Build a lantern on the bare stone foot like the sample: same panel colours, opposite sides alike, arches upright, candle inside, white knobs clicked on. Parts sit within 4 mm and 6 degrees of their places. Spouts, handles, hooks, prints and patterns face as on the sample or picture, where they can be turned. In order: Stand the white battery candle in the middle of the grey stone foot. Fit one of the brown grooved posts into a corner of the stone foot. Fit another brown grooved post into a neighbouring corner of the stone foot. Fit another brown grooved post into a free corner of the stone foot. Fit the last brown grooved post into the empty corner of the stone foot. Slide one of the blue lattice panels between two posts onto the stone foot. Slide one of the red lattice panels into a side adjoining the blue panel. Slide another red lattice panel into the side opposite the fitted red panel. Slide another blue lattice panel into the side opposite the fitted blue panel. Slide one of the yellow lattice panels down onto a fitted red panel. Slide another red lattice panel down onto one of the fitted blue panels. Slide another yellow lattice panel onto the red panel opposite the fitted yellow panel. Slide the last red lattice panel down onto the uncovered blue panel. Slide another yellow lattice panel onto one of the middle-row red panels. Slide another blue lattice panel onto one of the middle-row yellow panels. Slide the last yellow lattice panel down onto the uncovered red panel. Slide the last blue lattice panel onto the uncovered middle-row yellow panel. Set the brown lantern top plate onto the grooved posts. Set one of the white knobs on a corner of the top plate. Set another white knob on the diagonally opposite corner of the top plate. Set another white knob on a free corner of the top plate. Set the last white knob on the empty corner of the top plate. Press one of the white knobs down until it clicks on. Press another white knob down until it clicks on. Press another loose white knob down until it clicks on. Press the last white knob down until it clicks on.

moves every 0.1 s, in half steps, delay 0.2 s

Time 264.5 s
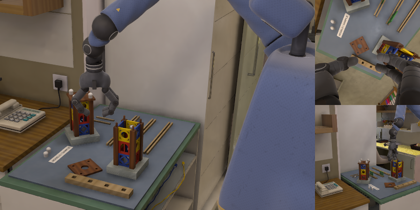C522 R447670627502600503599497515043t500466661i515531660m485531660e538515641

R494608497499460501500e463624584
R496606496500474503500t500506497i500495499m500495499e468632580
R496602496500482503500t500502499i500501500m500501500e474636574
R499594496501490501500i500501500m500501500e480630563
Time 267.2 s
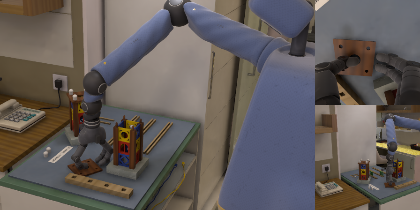C522 R443724630500600500582500558041t500467658i515531660m485531660e523575672

hold
Rt500505500
Rt500503500i500495500m500495500
Rm500495500
Rt500502500i500495500m500499500
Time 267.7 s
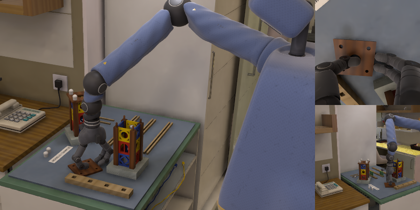C522 R443724630500600500582500558032t500472658i515527660m485527660e523575672

Rt500499500i500499500
Rt500502499i500499499m500498499
hold
Rt500503499i500498499m500497499
R500496497
R500490497
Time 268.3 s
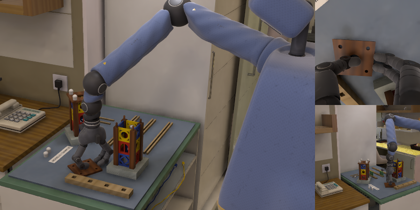C522 R443725630500600500582500558030t500472658i515524660m485524660e522575672

R500484497
R501480499t500503499i500497500m500497500
R503468497t500504499
R502450496i500497499m500497499
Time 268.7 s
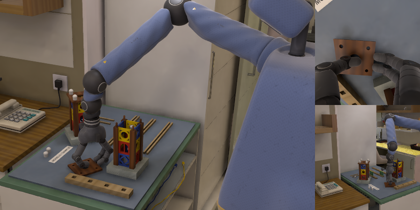C522 R443723630500600500582500558028t500473658i515524659m485523659e523574672

R500432497t500506498i500496499m500496499
R503420497i500495498m500495498e517452498
R507416499500498500500t500507497e521446496
R509414497500496500500i500494498m500494498
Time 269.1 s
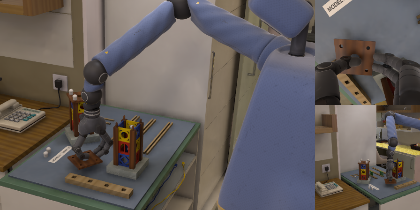C522 R443714630500600500582500558028t500473659i515523660m485523660e525568673

R510414499500496500500
R514414498500496497500t500508496i500493498m500493498
R518414499500494497500
R523414498500492500500
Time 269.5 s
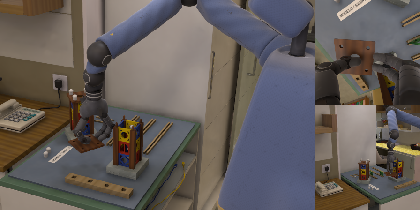C522 R445696630499600500580501560027t500473659i515523660m485523660e532556673

R530414500500488500500e541442500
R538416500501486499500
R550422500500482497500
R562432499499476499500
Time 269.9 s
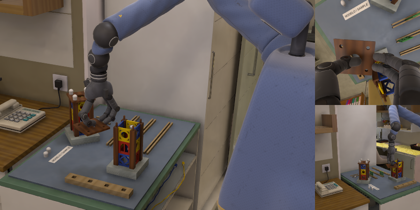C522 R449678630499600500576500564027t500473659i515523661m485523661e540543673

R576444502499472499500
R589460501500468497500
R595472502500466497500e572466521
R596480503501464499500
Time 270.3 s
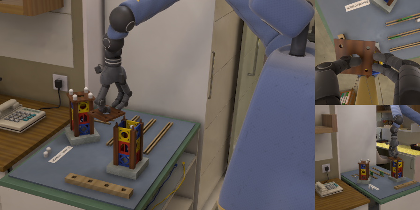C522 R465662631500600500562500578027t500473659i515523661m485523661e554532676

R585500503501468499500
R564530501500476497500
R538542500500486497500
R516536499499494499500
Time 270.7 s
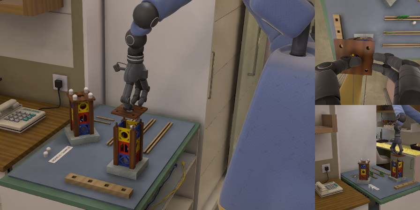C522 R484661632500600501541500591027t500473659i515523661m485523661e569526680

R504522496
R502508496
R502500496
hold
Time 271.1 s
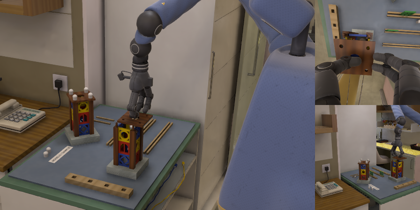C522 R487668632500600500537500593027t500473659i515523661m485523661e569530684

hold
hold
R490496501500500494500
R480494505502500490500
R470494506502498487500
